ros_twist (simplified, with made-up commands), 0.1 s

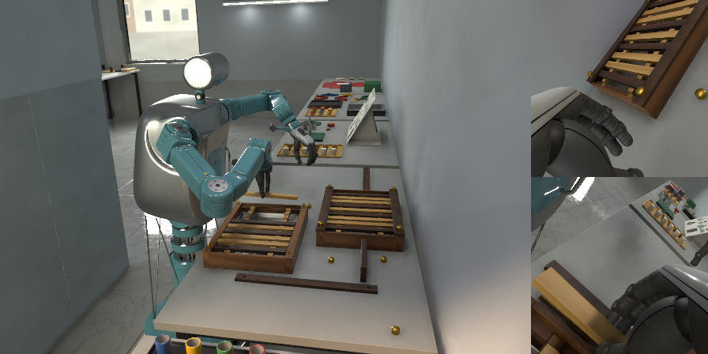R 342 -69 93, 0 0 -100, -1 100 0, 17, tips 15 30 124, 24 62 125, 6 62 125. L 458 180 137, 0 0 -100, -94 34 0, 25, tips 15 -26 124, 23 -67 125, 6 -67 125. Base. Camera 699 -1574 686, -21 92 -33, 98 21 -4

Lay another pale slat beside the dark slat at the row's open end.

right_twist: {linear: {x: 0.031, y: -0.226, z: -0.002}, angular: {x: 0.00, y: 0.00, z: 0.00}}
right_gripper: {position: 0.003}
right_thumb: {thumb_x: 0.000, thumb_y: 0.000, thumb_z: 0.000}
right_index: {index_x: 0.000, index_y: 0.000, index_z: 0.000}
right_middle: {middle_x: 0.000, middle_y: 0.000, middle_z: 0.000}
left_twist: {linear: {x: 0.000, y: 0.000, z: 0.000}, angular: {x: 0.00, y: 0.00, z: 0.00}}
left_gripper: {position: 0.026}
left_thumb: {thumb_x: 0.000, thumb_y: 0.000, thumb_z: 0.000}
left_index: {index_x: 0.000, index_y: 0.000, index_z: 0.000}
left_middle: {middle_x: 0.000, middle_y: 0.000, middle_z: 0.000}
cmd_vel: {linear: {x: 0.000, y: 0.000}, angular: {z: 0.00}}
